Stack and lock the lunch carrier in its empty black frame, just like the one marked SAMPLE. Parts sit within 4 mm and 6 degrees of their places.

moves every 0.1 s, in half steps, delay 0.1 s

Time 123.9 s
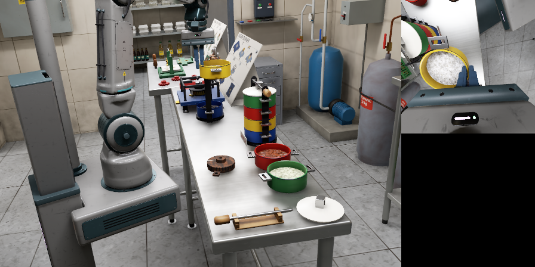C523 R492582590500600499400500496005e444510517

R485486612
R483504624500504500500
R481512631502504498500
R481514631502506498500
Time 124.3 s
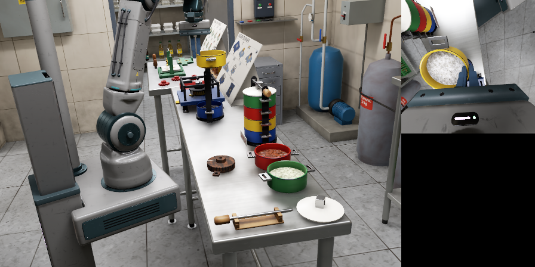C523 R489579613499600499400499500005e458515529

R481512617
R484512600502504500500
R490506570
R495504544
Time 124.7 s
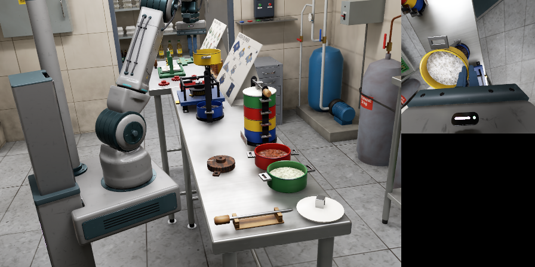C523 R485582636499600499400499503005e467525548

R498500520
hold
R500498498500500498500
hold
